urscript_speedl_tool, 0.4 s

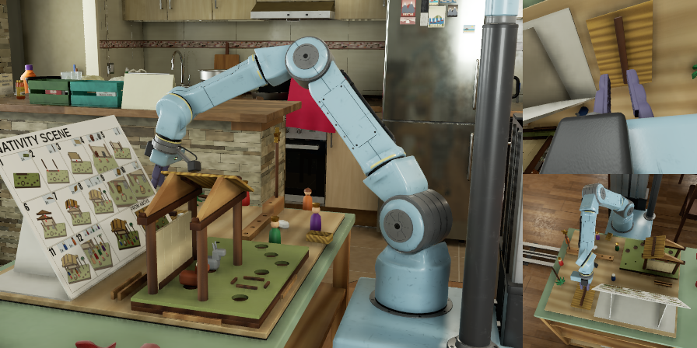R -255 338 1459, -32 94 8, 30 2 95, 22. Base. Camera 446, 0 21 98, 100 0 0

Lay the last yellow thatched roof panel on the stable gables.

speedl(in_tool([-0.004, 0.032, 0.107, -0.04, 0.00, -0.02]), a=5)
rq_move(177)
set_base([0.000, 0.000, 0.000])
